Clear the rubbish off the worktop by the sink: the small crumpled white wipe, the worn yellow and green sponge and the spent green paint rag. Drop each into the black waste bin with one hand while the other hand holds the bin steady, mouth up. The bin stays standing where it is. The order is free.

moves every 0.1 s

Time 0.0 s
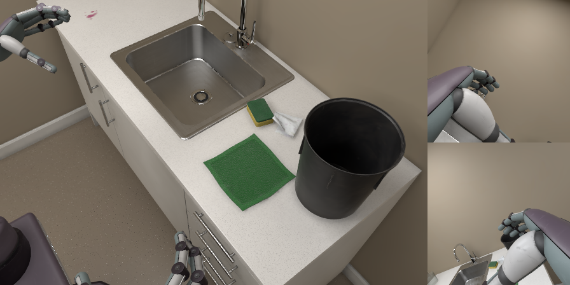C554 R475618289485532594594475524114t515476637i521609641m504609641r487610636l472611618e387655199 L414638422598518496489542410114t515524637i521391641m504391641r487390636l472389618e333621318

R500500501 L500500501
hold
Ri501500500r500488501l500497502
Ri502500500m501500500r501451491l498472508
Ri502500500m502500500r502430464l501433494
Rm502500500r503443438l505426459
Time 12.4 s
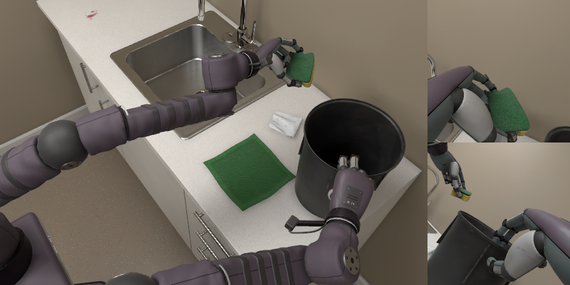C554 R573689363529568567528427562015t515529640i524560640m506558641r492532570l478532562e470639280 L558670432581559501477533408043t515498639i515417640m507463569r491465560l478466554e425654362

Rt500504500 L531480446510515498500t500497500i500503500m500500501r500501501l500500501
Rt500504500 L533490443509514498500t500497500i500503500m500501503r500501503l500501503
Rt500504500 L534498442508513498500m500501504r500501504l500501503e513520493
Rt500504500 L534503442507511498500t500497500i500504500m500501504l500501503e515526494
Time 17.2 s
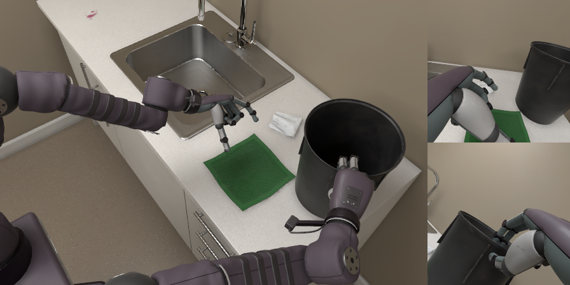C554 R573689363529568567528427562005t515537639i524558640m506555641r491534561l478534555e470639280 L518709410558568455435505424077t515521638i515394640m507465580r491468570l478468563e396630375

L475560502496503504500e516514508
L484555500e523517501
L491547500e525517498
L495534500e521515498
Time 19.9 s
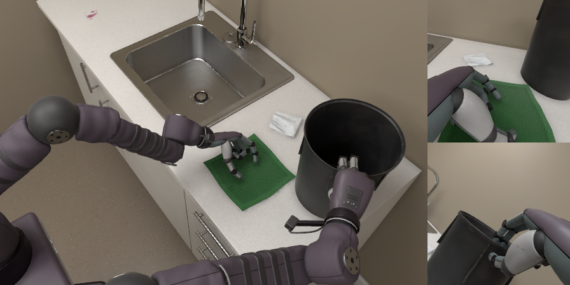C554 R573689363529568567528427562005t516537639i524558640m506555641r491534561l478534555e470639280 L526744408554568451433500425039t515496640i515420641m507465580r491468570l478469563e419650374

L502512500
L500511500
L500509500
L499507500
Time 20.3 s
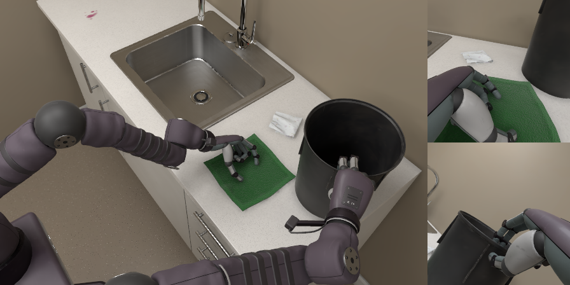C554 R573689363529568567528427562005t516537639i524558640m506555641r491534561l478534555e470639280 L527748408555568451434500425040t516497639i516420641m507465580r491468571l478468563e421653374

hold
R499499501 Lt498499500
Lt497499500
Li498498500
Lt496499500
Lt498495500i499504500
hold
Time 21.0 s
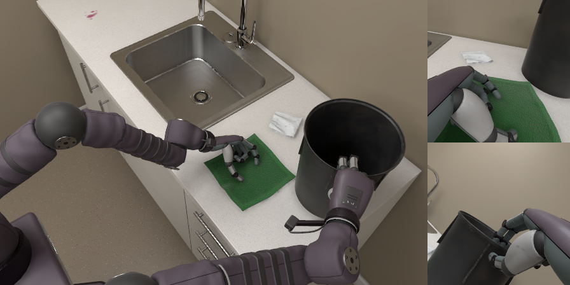C554 R573689363529568567528427562005t516537639i524558640m506555640r491534561l478534555e471639280 L527748408555568451434501425039t517497639i516421640m507465580r491468571l478469563e422653374

hold
Li499504500
Li499504500
L498505499499500501500t497503500i499504500
Li499504500
Lt498502500i499504500
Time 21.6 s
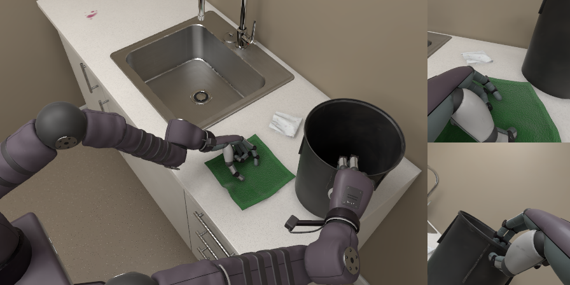C554 R573689364529568567528427562005t516537639i524558640m506555641r491534561l478534555e471639280 L527749408555568451434501425035t517494639i516425640m507465580r491468571l478469563e422653374

Li499504500
Lt498494500i500506499m500500499r500500499
Lt499477498i501522494m500500496r500500497l500499497
Lt501461492i503536486r500500496l500500497
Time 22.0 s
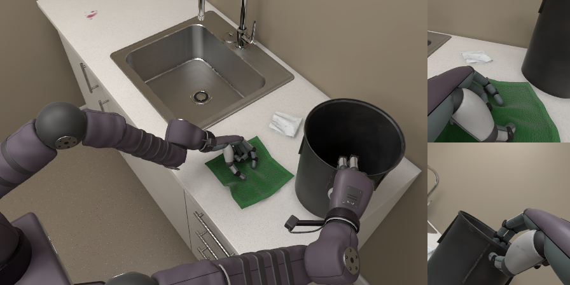C554 R573689364529568567528427562005t516537639i524558640m506555641r491534561l478534555e471639280 L527749408555568451434500425013t518481639i517442636m507465577r491468568l478468561e422653374

L497500499t501460489i503534484m500500496r500500496l500500497
L498492499t501470489i503524489m500500496r500500496l500499497
L498483499t501472490i502523490m500500496r500499496l500499497
L499473500t501471489i502525489m500500496r500499497l500499497
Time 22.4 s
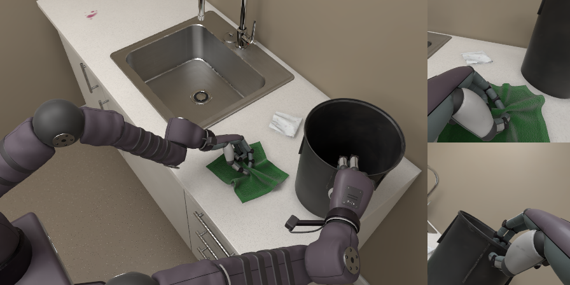C554 R574689364529568567528427562005t516537639i524558640m506555641r491534561l478534555e470639280 L527746407555568451434500425000t517470638i516453635m507465572r491467563l478467557e420652374

L498465500t502468486i504527486m500500496r500499497l500499497e485482502
L498458501t503465485i505529484m500500496r500499497l500499497
L499454500t502463484i504530483m500499497r500499497l500499497
L499452500t503462483i505531482m500499498r500499497
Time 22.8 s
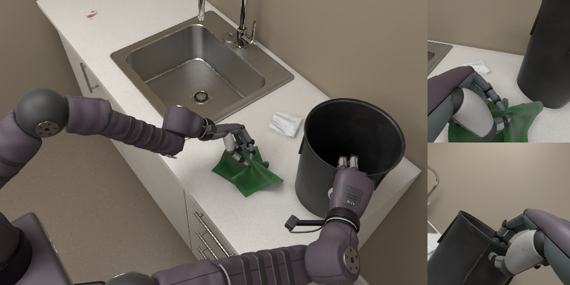C554 R573689364529568567528427562005t516537639i524558640m506555641r491534561l478534555e470639280 L527733407555568451434500425000t517471639i517455636m507464567r491466559l478466553e414645375

L499460500t503460482i506531481m500498498r499498498l499499499
L498474501t503459482i506532480l499498499
Lt503458481
hold
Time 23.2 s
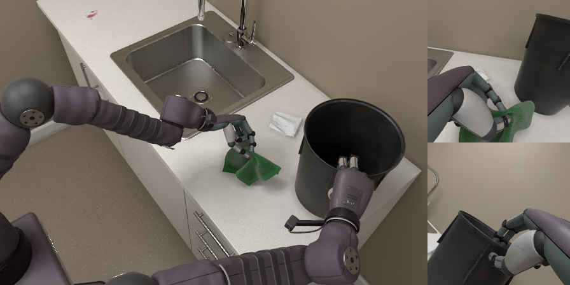C554 R573689364529568567528427562005t516537639i524558640m506555641r491534561l478534555e470639280 L527725408555568451434500425000t516472639i516455637m507462565r490464558l477464552e409640378

Lt504457481i507533479
hold
hold
Lt504457480i507534478
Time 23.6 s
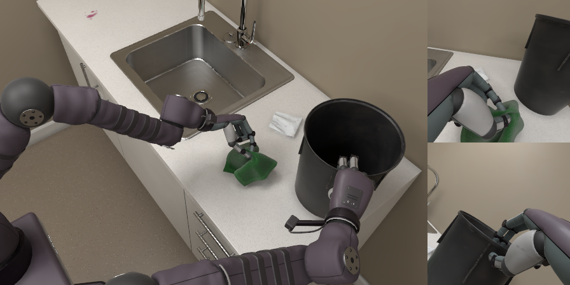C554 R573689364529568567528427562005t516537639i524558640m506555641r491534561l478534555e470639280 L527725408555568451434500425000t516471640i516455637m507462565r490464558l477464552e408640378

L497490498500500499500
L494471495501500498500e488487494
L492451492503499497500
L490438491504499496500
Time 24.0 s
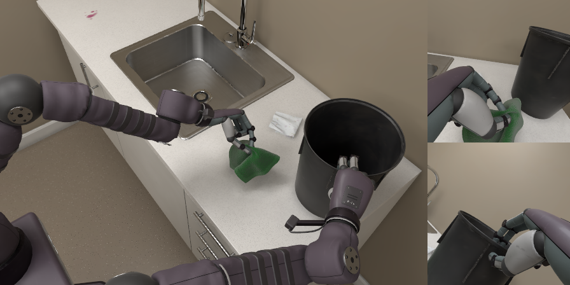C554 R573689364529568567528427562005t516537639i524558640m506555641r491534561l478534555e470639280 L526715406557567453434502425000t516471640i516455637m507462565r490464558l477464552e405636376

L490432490504498496500
L490430490504499495500
L492429489505499495500
L494429489506498494500
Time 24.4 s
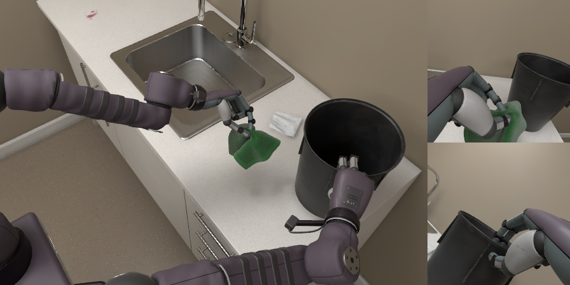C554 R573689364529568567528427562005t516537639i524558640m506555641r491534561l478534555e470639280 L523692403561566457436510424000t516471640i516455638m507462565r490464558l477464552e393627373

L497429488506498493500t504457480
L500430488506498493500
L504431487507498493500
L509431488507498493500
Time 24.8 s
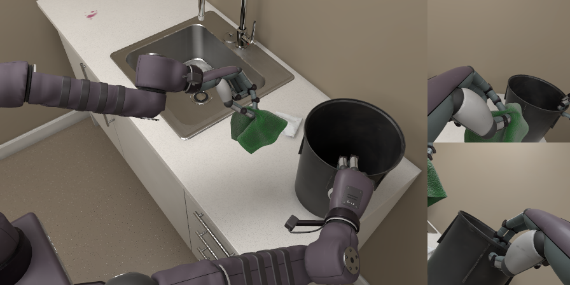C554 R573689364529568567528427562005t516537639i524558640m506555641r491534561l478534555e470639280 L525668400567564464439521424000t516471640i516455638m507462565r490464558l477464552e385622369

L517433487507498492500
L527438487507498492500
L538447488507497492500
L549459489506497493500
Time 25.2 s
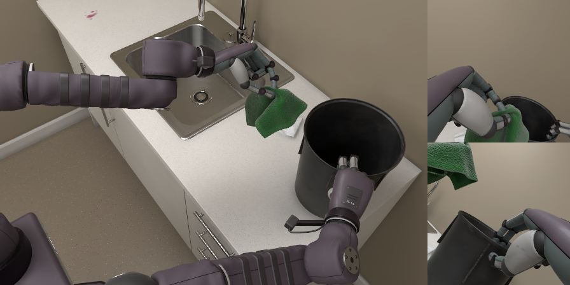C554 R573689364529568567528427562005t516537639i524558640m506555641r491534561l478534555e470639280 L535649396574561470443532424000t516471640i516455638m507462565r490464558l477464552e388623365

L558474490506498493500e553529493
L564489493506498493500e561539495
L567502494506498493500e566549496
L567512494505498493500e567560498
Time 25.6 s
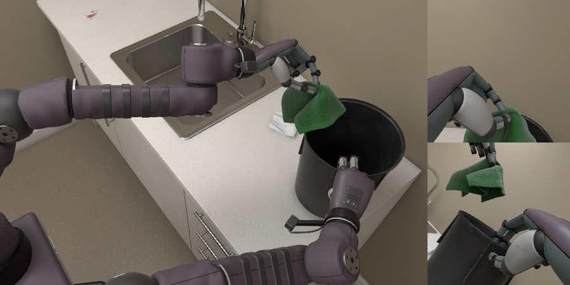C554 R574689364529568567528427562005t516537639i524558640m506555641r491534561l478534555e470639280 L557645393578558476447541426000t516471640i516454638m507462565r490464558l477464552e406634363

L563523494504498494500
L558534495504498494500
L548544497503498495500
L537551498502499496500
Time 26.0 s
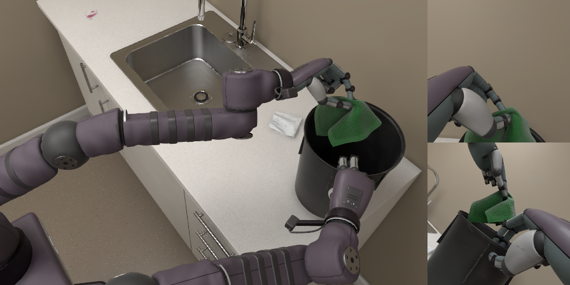C554 R574689364529568567528427562005t516537639i524558640m506555641r491534561l478534555e470639280 L576656391581554480451546426000t516471640i516454638m507462565r490464558l477464552e426656363

L525552499
L515548499
L508536498t504457480
L502520498
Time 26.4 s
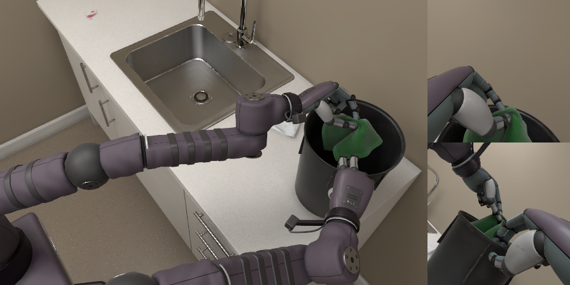C554 R574689364529568567528427562005t516537639i524558640m506556641r491534561l478534555e470639280 L582671391582553480452547427000t516470640i516454638m507462565r490464558l477464552e434671360

Li508536477
L497502501
hold
hold
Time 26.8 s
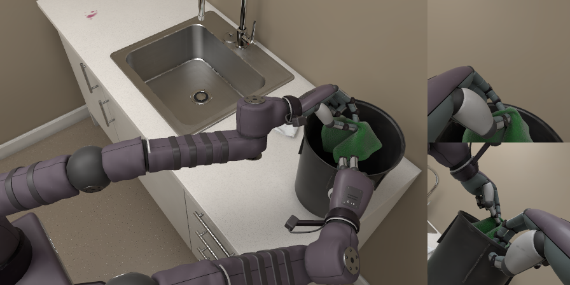C554 R574689364529568567528427562005t516537639i524558640m506556641r491534561l478534555e470639280 L582673391582553480452548426000t516470640i515454638m507462565r490464558l477464552e434672360

hold
hold
hold
hold
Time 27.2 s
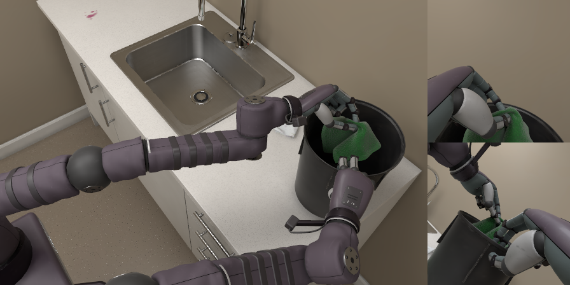C554 R574689364529568567528427562005t516537639i524558640m506556641r491534561l478534555e470639280 L582673391582553480452548426000t516470640i515454638m507462565r490464558l477464552e434673360

hold
hold
hold
hold
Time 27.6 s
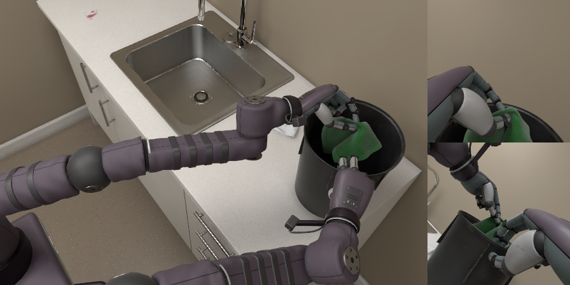C554 R574689364529568567528427562005t516537639i524558640m506556641r491534561l478534555e470639280 L582673391582553480452548426000t516470640i515454638m507462565r490464558l477464552e434673360

hold
hold
hold
hold
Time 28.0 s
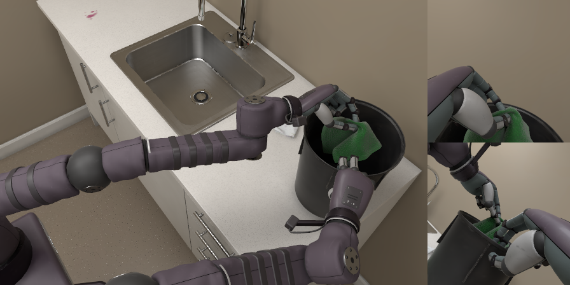C554 R574689364529568567528427562005t516537639i524558640m506556641r491534561l478534555e470639280 L582673391582553480452548426000t516470640i515454638m507462565r490464558l477464552e434673360

hold
hold
hold
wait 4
L496498499t503461483i507532480m500500501l500501501
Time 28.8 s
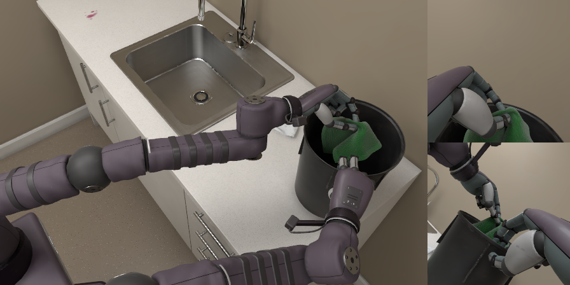C554 R574689364529568567528427562005t516537639i524558640m506556641r491534561l478534555e470639280 L582673391582553480452548426000t516470640i515454638m507462565r490464558l477464552e434673360

L496497499t501482493i503511493m500503504r501502504l501502504
L497496499t499510499i499482501m500504508r501502506l501504509
Rt500503499i499497499m500497498 L497496500t499522500i499470503m500501512r501504509l500502507
L497496501t498525500i498468503m500499509r500503508l500501506
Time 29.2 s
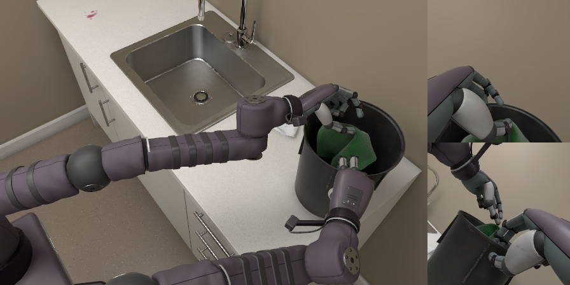C554 R574689364529568567528427562004t516537639i524558640m506555640r491534561l478534555e470639280 L582672391582553480452547426013t516479639i515438640m507466574r491467564l478468560e434672360

L496493502t499515500i499484501m500499506r500501506l500501503
L491487509500499500500t500503500i500497500
L485480518498498501500t500499500
L477479530496496502500
